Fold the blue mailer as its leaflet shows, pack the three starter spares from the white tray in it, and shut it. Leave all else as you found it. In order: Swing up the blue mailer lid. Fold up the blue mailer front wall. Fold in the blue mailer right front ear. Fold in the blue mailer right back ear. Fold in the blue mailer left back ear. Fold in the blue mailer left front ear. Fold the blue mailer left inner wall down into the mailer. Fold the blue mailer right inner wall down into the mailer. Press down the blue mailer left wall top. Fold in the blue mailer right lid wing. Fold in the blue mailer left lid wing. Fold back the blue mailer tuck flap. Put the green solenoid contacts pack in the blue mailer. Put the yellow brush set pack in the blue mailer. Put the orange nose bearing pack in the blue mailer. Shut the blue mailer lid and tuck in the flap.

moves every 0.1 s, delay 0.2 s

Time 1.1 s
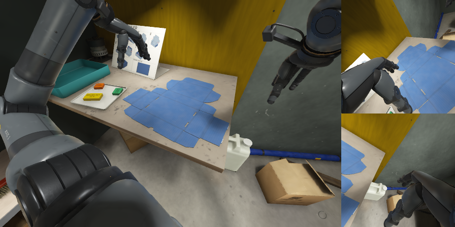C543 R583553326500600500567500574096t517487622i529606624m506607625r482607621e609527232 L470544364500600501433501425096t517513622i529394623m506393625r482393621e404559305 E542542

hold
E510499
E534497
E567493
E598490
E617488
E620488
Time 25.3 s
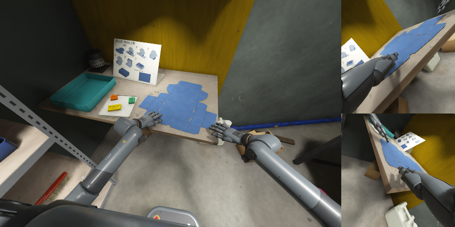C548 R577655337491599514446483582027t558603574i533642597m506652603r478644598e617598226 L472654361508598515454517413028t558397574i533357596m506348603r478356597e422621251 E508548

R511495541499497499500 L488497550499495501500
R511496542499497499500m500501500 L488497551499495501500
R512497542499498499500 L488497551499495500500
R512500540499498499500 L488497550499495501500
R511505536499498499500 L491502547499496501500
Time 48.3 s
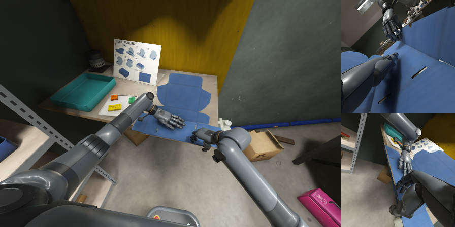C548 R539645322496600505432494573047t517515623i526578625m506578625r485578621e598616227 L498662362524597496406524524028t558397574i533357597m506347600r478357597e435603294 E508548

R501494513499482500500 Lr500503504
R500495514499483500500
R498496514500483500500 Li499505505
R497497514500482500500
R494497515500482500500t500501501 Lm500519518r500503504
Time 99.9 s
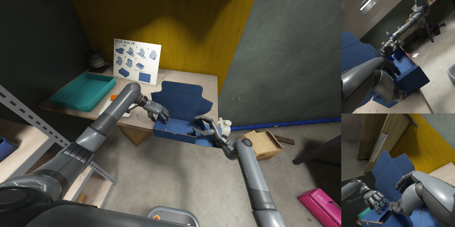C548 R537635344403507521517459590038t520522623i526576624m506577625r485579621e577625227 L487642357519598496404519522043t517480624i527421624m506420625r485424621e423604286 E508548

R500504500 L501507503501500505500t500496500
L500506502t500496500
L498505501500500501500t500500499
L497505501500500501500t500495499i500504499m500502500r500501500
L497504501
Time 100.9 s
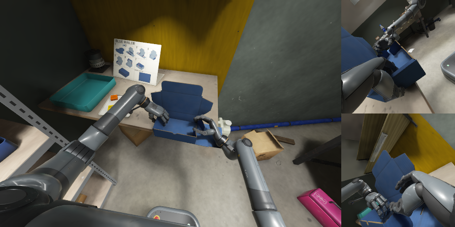C548 R537635344403507521517459590038t520522623i526576624m506577625r485579621e577625226 L485647358511599497403511522032t517471622i526423624m506422624r485424621e423604287 E508548

L500503500502500506500t501495499i500505499r500502500
Lt501494499i500505500m500503500r500502500
L500501501t500495499i500505500
Lt500494499i500506500m500503500r500502499
Lt500493499i500507499m500503500r500503499
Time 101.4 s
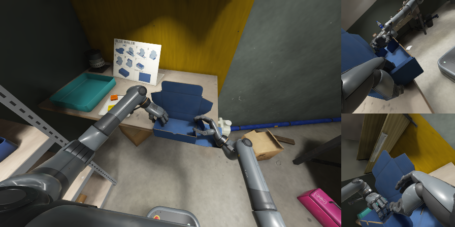C548 R537635344403507521517459590038t520522623i526576624m506577625r485579621e577625226 L484648358505600499403505523021t518465621i526428624m506426624r485427621e423603287 E508548

R500500501500500500500 Lt501492498i500507499m500504500
Lt501490497i499507498m500504499
Lt501489496i499507498m500504499r500501500
L501500500t501489496i499507498m500504499r500501500
Lt501489496
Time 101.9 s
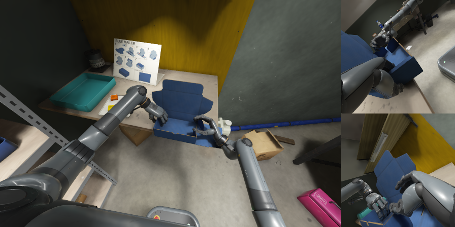C548 R537634344403508522517459589041t519519623i526576624m506577625r485578621e577625226 L484648358505600499403505523013t518461621i525433624m506431623r485429620e423603287 E508548

Lt502489496i499507499m500503500r500501500
Lt502488496i499508499r500502500
R501503500 L501500500500500501500t502488495i499508498m500503499
R501504498 L502501499501500503500t502487495i499509497m500503499
R501504497499500500500 L503502499501500506500t502485494i499510497m500504499r500502500
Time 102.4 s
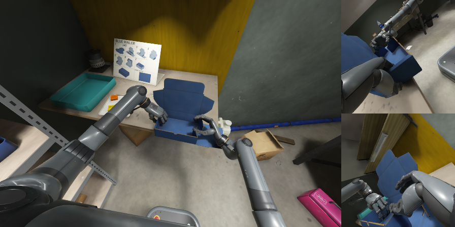C548 R537634344403508522517459589041t519519624i526576624m506577625r485578621e577625226 L484648358505600499403505522005t517457620i525436624m506435623r485431620e424603287 E508548

R502505497 L503502499501500507500
R502506497499500501500 L503503499501501506500t503483493i499510497m500504499r500502500
Lt503482492i499511497m500504499r500502500
L501504499500500501500r500502500
Lt503481491m500504499r500502500
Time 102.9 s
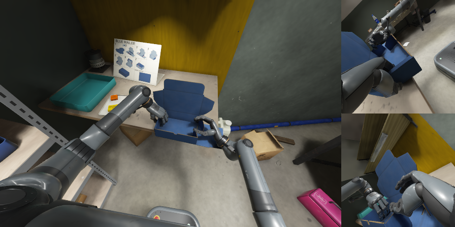C548 R537635343403507522517459589038t519522623i526576624m506577625r485579621e577625226 L485648358496600501403495523004t517458621i525437623m506436623r486434620e424602289 E508548

Lr500502500
L501504500500500501500r500502500
L501506500500501503500
L502508500501501505500
L502509500501501505500
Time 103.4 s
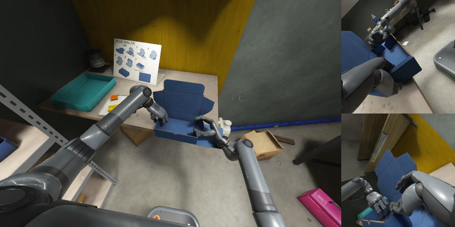C548 R537635343403507522517458589038t519522623i526576624m506577625r485579621e577625226 L485648358493600502403493523004t517457621i525437624m506436623r486436620e424602289 E508548

L502510500500501504500
hold
L501509500
L501509500500500501500
hold
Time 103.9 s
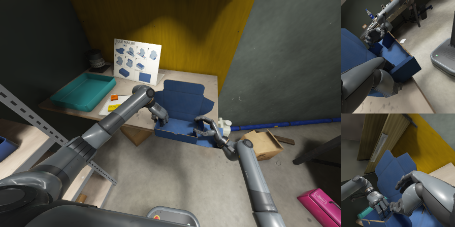C548 R537635343403507522517459589038t519522623i526576624m506577625r485579621e577625226 L485649359489599503404489524004t517458621i525437623m506437623r486436620e425602290 E508548

hold
L501510500500500502500
L501512500500500504500
L501514500500500505500m500504499r500502500
L501516500500500504500
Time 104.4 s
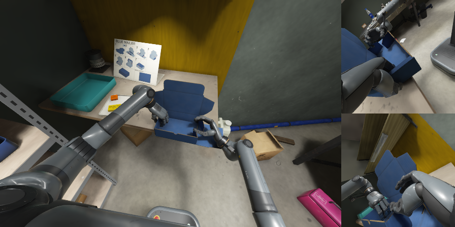C548 R537635343403507522517458589038t519522623i526576624m506577625r485579621e577625226 L485649359487599504404487524004t517458621i525438623m506437623r486437620e425602291 E508548

hold
Lr500502500
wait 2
L499511501t502489496i500504499m500501500
L500506500t500499500i500500501m500499500r500499500
L500502500500500500500t500501500i500499500
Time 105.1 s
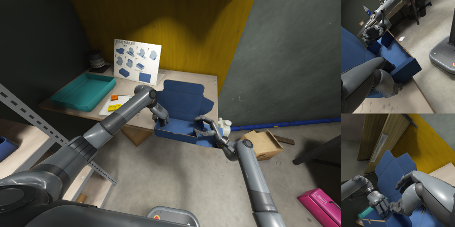C548 R537635343403507522517459589038t519522623i526576624m506577625r485579621e577625226 L485649359485599504404484523005t517460622i525440622m506439622r486439620e426602291 E508548

L501497500502500499500t500501500i500498500m500498500r500498500
L500496501507501496500r500498500
L500495502513502493500
L499496503516502491500t500498499
R499505501 L499497503516502491500t500497499
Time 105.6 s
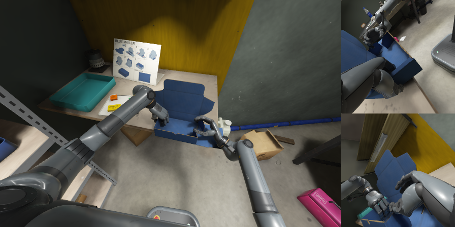C548 R537634342403507522517459589039t520521623i526576624m506577625r485578621e577625225 L486647359493598518403488523011t517464622i525436623m506436623r486437620e421604286 E508548

L499498503516502491500
L500498503516502491500t500497499i500502500
R501505500 L501498503516502491500
L501499503516502491500i500503499
L500499503516502491500
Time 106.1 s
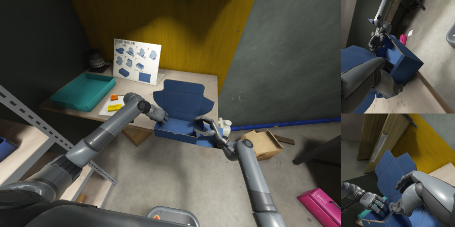C548 R537635343403507522517459589039t520521623i526576624m506577625r485578621e577625225 L487645361510588547403498525010t517463622i525436623m506436623r486436620e414609274 E508548

L500499503516503491500i500503499
L500498503517503491500t500497498i500503499
L500499503515502491500
L500500502509501494500m500501500
Lt500497499i500503499
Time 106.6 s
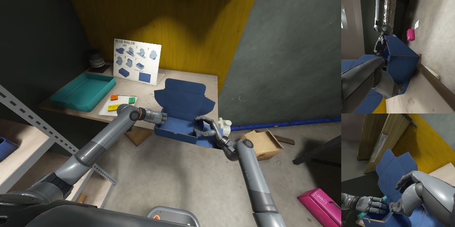C548 R537635343403507522517459589039t520521623i526576624m506577625r485578621e577625225 L487643363526568569405506530009t517462621i525437623m506436623r486436620e412613262 E508548

Lt500506502i500495502m500497502
Lt500503502i500496502r500501500
Lt501499500i500499501m500499501
L500501501t501495499i500504499
Lt501496499r500502500
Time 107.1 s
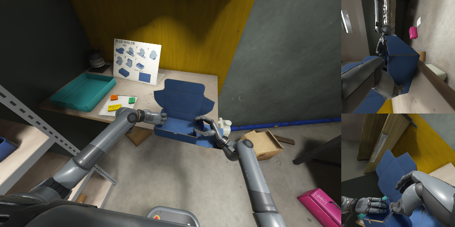C548 R537635343403507522517459589039t520521623i526576624m506577625r485578621e577625225 L487643363527567570405506530015t517465622i525432624m506434624r486437620e411613261 E508548

L500503501t500498500
L501505501i500503500m500501500
L501507501t500498500
L500507501t501495499
L500507500t501494498i500503499m500501499
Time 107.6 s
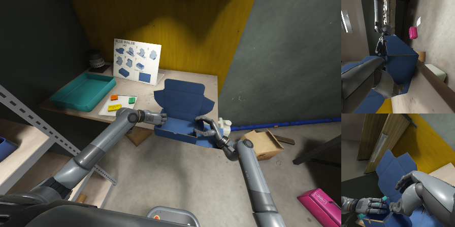C548 R537635343403507522517458589039t520521623i526576624m506577625r485578621e577625225 L487645363526567570405506530013t517464623i525435624m506435624r486438621e412613261 E508548

L500507500t501493498i500503499m500502499
L500508500t501492497i500504499r500501500
L500510500t502491497i500504499r500502500
L500512500t502490497m500502500
L500514500t503490497r500502499
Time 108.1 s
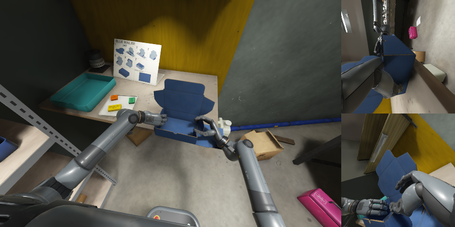C548 R537635343403507522517458589039t520521623i526576624m506577625r485578621e577625226 L487646363526567570405506530009t516463622i525437624m506437623r486439621e412614261 E508548

L500514500t503489497i500505499m500503500
hold
R499505502498500500500 Lr500501500
Lm500502499
hold
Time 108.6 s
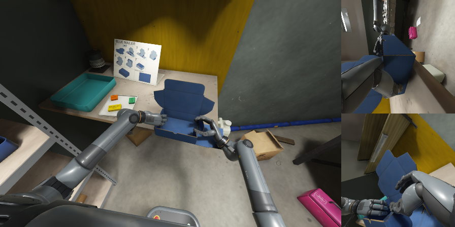C548 R537635343403508522517459590039t519521623i526576624m506577625r485578621e577625226 L487646363526568569405506529008t515463622i525438624m506438624r486439621e412614262 E508548

hold
L500515501
L500517501
hold
L500517501t503488496
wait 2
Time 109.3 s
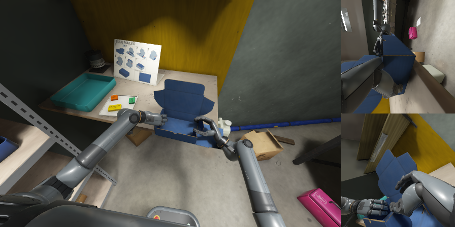C548 R537635343403508522517459590038t519521623i526576624m506577625r485578621e577625226 L487647364526569568405506529008t515463622i525438624m506438624r486439621e412614263 E508548

L500514501t504485495i500506498m500503499r500502499
L500511501t505478490i499511496m500505498r500503499
L500508501t505477490
L500506501t505476490i499512496m500506498
L500508501
L500510501r500503499
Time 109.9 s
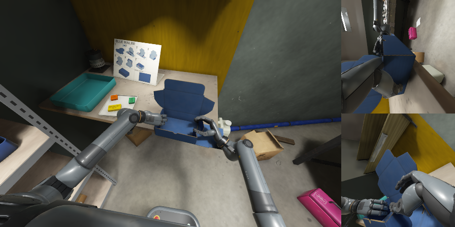C548 R537634343403508522517459590039t520521623i526576624m506577625r485578621e577625226 L487646363525569568405506529005t515462622i525440623m506440623r486439621e412613262 E508548

L500512501i499508497
L501514501i499509497
L500516501
L500518501
hold
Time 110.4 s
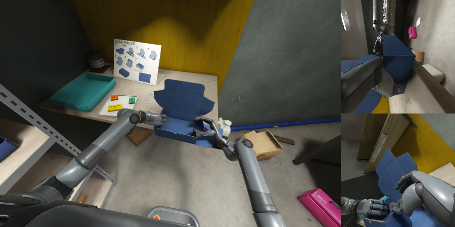C548 R537635343403508522517459590039t519521623i526576624m506577625r485578621e577625226 L487647364525569568404506529004t515462622i525442623m506440623r486440620e412614263 E508548

L500518501
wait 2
L500520501
L500522501
L500523501
hold
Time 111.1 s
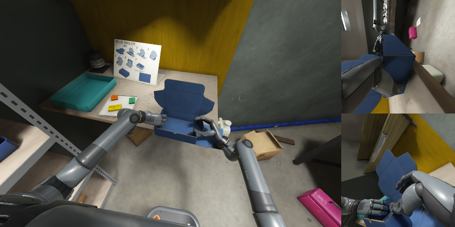C548 R537635343403508522517459590039t519521623i526576624m506577625r485578621e577625227 L487647364525569568404506529004t514462622i525442623m506440623r486440620e412614263 E508548

hold
Lt505480492i499507497m500503499
Lt505483493i500505498m500502499r500502500
Lt505485494i500504498
Lt504486495i500503499
Lt504487496m500501500
Lt504488496i500503499
Lt503491497i500502499
R500505504497500501500 L500517501t501497499i500501500m500501500r500501500
R500504504495500502500 L500511501t500501500i500499500m500500499r500499500
R500503504494500502500 L500505501i500499500m500499500r500498500e502504492
R500502503494500501500 L501501502i500499500m500498500
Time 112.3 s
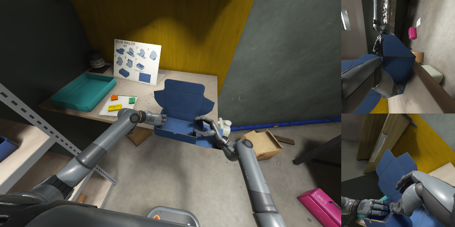C548 R537634343403507522518461591041t518519623i526576624m506577625r485578621e577625225 L487647363525570567404506529007t513464622i525441623m506440624r486440621e412613263 E508548

R501503502495500501500 L501500502i500499500
Ri500501500 Lm500499500
Rr500499500 Lm500501500
Li500501500
Lt500500499m500499500r500498500
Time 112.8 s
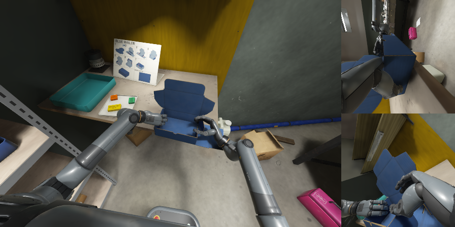C548 R537634343403508522518465592043t517517624i526577624m506577625r485578621e579625224 L487646363526568569405506530010t514465623i525439623m506438623r486438621e413614261 E508548

R500504502497499501500 L500501500m500499500
L501499500t500501499
R500504502497500502500 L501498501
R500504502496500502500 L501497501
hold
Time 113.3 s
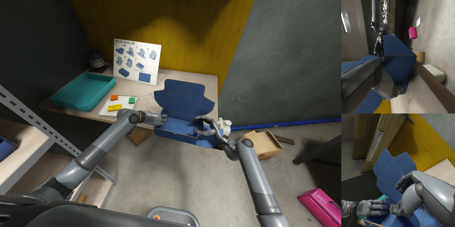C548 R537633343403507522518467593043t517517624i526577624m506577625r485577621e580624224 L488645363526567569405506530011t514466622i525440623m506438623r486436621e413614261 E508548

hold
Rr500499499
Lt500499501
R501504501t500497500i500502500m500503500r500502500 Lt503504502i500495502m500498501r500501500
R501501501t500491500i501508500m500509500r499508500 L500503501t503500501i500497501m500499501
R502498501t500486500i501513500m500514500r499510500 L500505501t503503501i500497501m500499501
R502491500t500483500i502516500m500517500r498522499
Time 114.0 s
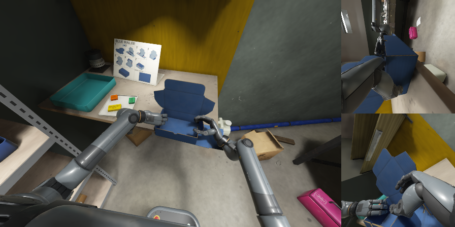C548 R537633343403507522518468593046t517516624i526578624m506578625r485578621e581624223 L488644363526567570405506530014t515468623i525438624m506437624r486436621e412614261 E508548

R503487498499500500500t500486501i502516501m500516500r498522500 L500502500r500499500
R504491497498501493500t500488500i501511500r499516500
R505497497496501485500r500504500
R506501498496502482500r500498500 Li500502500
R507502498496502482500e540478499
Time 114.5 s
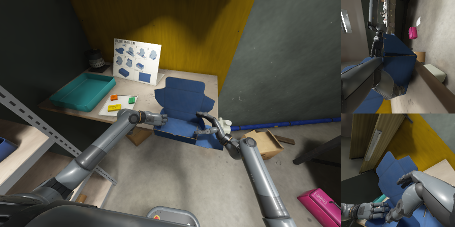C548 R539629342404519522516470594089t517494624i528598626m506600625r482603621e589621221 L488646362526567569405506530017t517470623i525436625m506437625r486436621e413614260 E508548

R506501498496502482500e538476501
R505500497496502482500e525482500
R505500498496502482500e508494498
R505501498496502482500
R505501499496503482500
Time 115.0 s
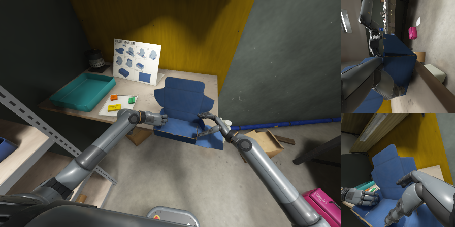C548 R543631340418552522509473596089t517493624i528596626m506600625r483601621e604612220 L488646362526567569405506530017t517470624i525436625m506437625r486436621e412614260 E508548

R506501499496503482500 Li500502499
R506502499496502482500
R506502499497502481500 Li500502499
R505501499497502481500 Li500502500
R505502498496502482500
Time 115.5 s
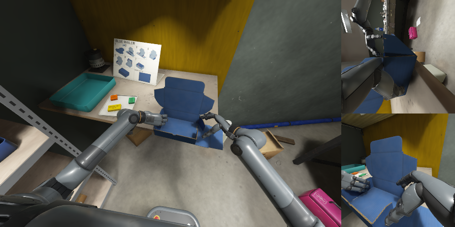C548 R547632339441578521505478597089t517493624i528596626m506600625r483601621e601614221 L488646362526567569405506530017t517470624i525436624m506437625r486436621e412614260 E508548

R505502498496502482500
R504502499496502482500
R504503499496502482500 Lt500499500
R504502499496502482500
R505502498496502482500 Li500502499
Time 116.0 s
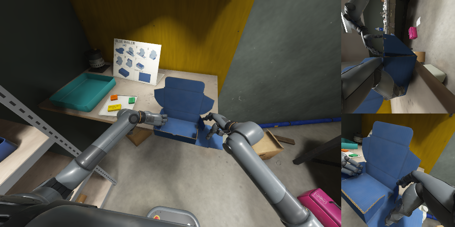C548 R551634338472595516502484599089t517493624i528596626m506600625r483601621e600614227 L488646362526567569405506530017t517470624i525437625m506437625r486436621e412614260 E508548

R503505499496502483500
R497516501497504487500
R489524504498506492500
R477520506498504496500
R469508509
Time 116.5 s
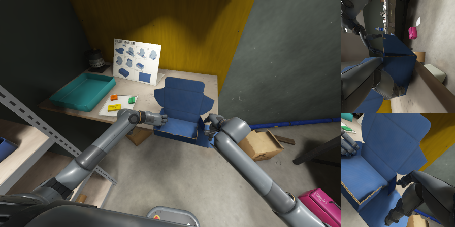C548 R551640338499599511506490599089t517493624i528596626m506600625r483601621e597615235 L488646362526567569405506530017t517470624i525437624m506437625r486436621e412614260 E508548

R468502509500500500500i501505498
R470500508i501506497
R472500508i501507497
R474500508i501508496 Lt500498499i500501500
R484500505i501508495 Lt500497499
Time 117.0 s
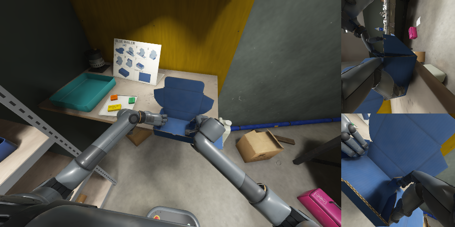C548 R535643343501600510507490599090t516493624i528597626m506600625r483601621e587619244 L487646362526567570405506530018t517472624i525437624m506437625r486436621e412614260 E508548

R494500501t501500500i500502498 Lt500496499
Ri500499501m500501499 Lt501496499i500501500
Ri500497502 Lt501495499
Rt501500500m500502499
hold
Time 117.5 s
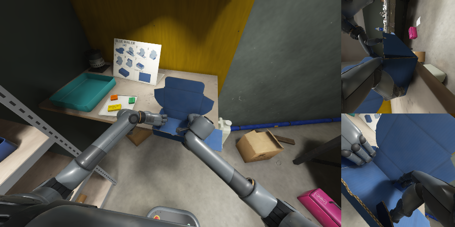C548 R531643344500599510507490599091t516493624i529602624m506599624r483601621e584619247 L487646362526567570405506530018t516472624i525437625m506437625r486436621e412614260 E508548

R501499499t502499500 Lt501495499
Rm500502500 Lt501494499
R501499499
hold
hold
